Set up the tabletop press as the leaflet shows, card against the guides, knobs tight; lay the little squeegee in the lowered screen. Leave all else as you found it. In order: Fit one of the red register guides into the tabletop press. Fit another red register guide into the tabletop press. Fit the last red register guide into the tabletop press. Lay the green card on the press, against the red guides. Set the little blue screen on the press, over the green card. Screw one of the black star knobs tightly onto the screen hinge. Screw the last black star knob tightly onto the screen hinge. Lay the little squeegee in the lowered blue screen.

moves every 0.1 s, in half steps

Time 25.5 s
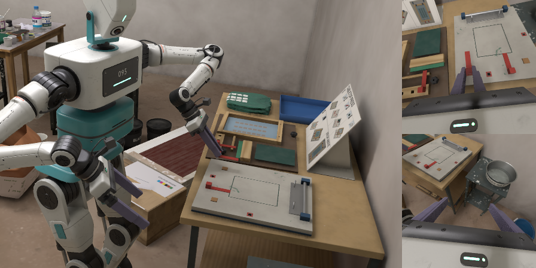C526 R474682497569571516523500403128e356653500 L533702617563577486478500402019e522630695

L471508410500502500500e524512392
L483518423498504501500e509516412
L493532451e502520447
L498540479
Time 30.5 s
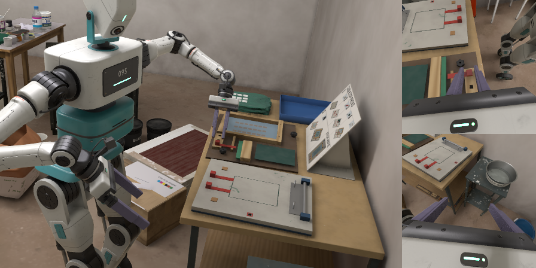C526 R474682497569571516523500403128e356653501 L536709667490579439401500517031e480631742

L500502500
hold
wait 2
L502508499
L503518497500502500500
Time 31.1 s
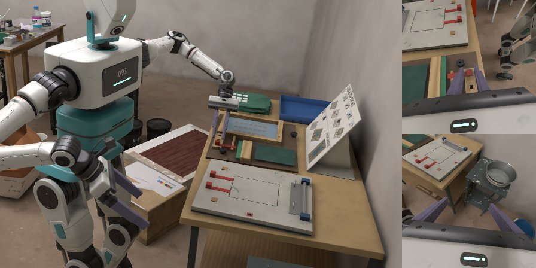C526 R474682497569571516523500403128e356653501 L536710667490579439401500517031e481631742

L501524497
L500522500500500500469
L501514502
hold
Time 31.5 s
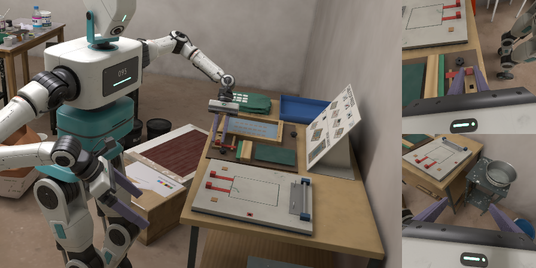C526 R474682497569571516523500403128e356653501 L536714667489579439402500518020e483630740

hold
L500498500
L500488500
L500476500
